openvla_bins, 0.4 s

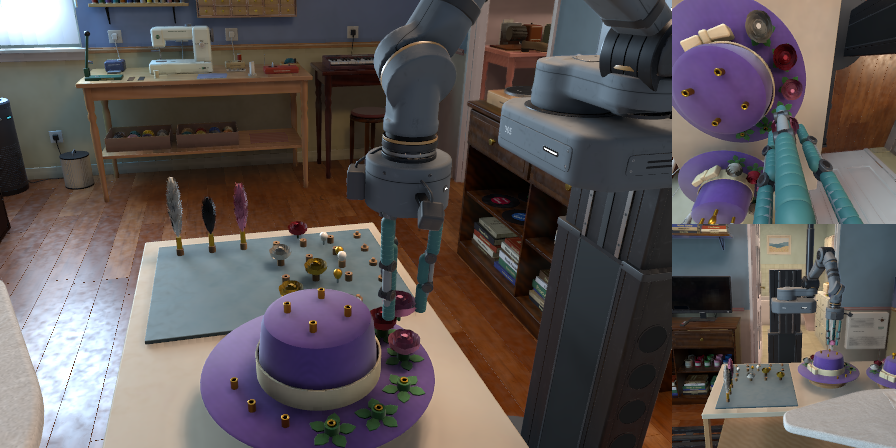R 84 100 733, -1 91 41, 61 -33 73, 38. Camera 1336, 0 -91 -41

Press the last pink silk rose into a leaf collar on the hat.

134 168 128 128 132 129 59
